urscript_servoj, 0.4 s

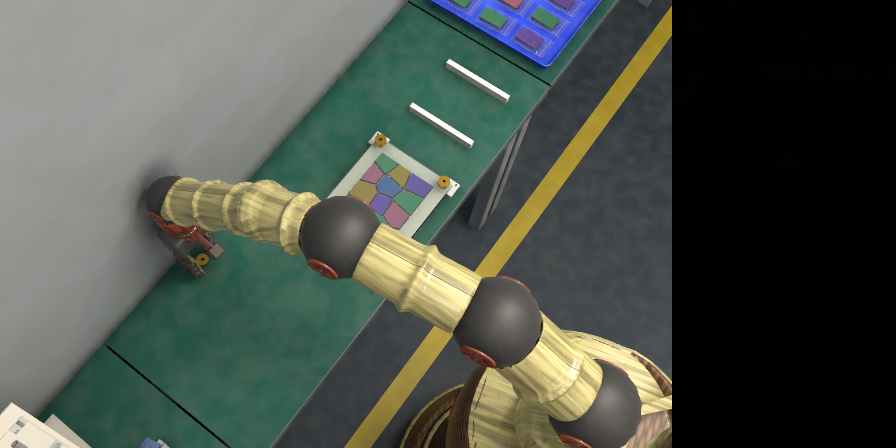R joints 6 51 24 56 0 50 8, 771 -77 27, -1 0 -100, -24 -97 0, 37. Torso joints 252. Base. Camera 261 308 1520, 18 -34 -92, -92 -40 -3
servoj([0.1041, 0.8817, 0.4150, 0.9807, -0.0004, 0.8663, 0.1385])
rq_move(183)
set_torso([0.252])
set_base([0.000, 0.000, 0.0000])

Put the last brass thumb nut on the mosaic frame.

servoj([0.1038, 0.8863, 0.4158, 0.9780, -0.0008, 0.8621, 0.1390])
rq_move(214)
